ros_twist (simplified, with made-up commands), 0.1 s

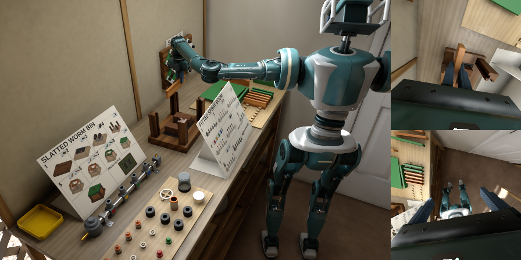R 404 -103 1333, 0 0 -100, 0 -100 0, 110. L 263 709 1085, 1 0 -100, -35 -94 0, 11. Base. Camera -1196 510 1835, 80 7 -59, 7 -100 -1

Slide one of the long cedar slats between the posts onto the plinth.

right_twist: {linear: {x: 0.000, y: 0.000, z: 0.000}, angular: {x: 0.00, y: 0.00, z: 0.00}}
right_gripper: {position: 0.110}
left_twist: {linear: {x: -0.179, y: 0.115, z: 0.044}, angular: {x: 0.00, y: 0.00, z: 0.00}}
left_gripper: {position: 0.000}
cmd_vel: {linear: {x: 0.000, y: 0.000}, angular: {z: 0.00}}
